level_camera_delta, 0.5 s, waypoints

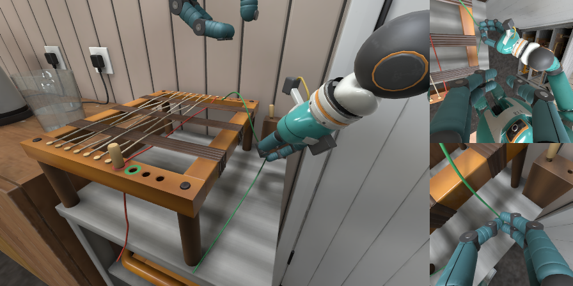R 107 201 311, -28 79 54, 92 6 40, 0, tips 0 -5 147, 12 6 147, -12 5 148. L 19 -21 237, 48 85 -21, 77 -52 -36, 15, tips 0 17 145, 12 -16 146, -12 -16 146. Base. Head 12 30. Camera 279, 0 50 87, 100 0 0

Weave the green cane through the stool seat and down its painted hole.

R513381506455494546500t500506497i500496498m500495497 L500500500500500500499t500500500i500500500m500500500
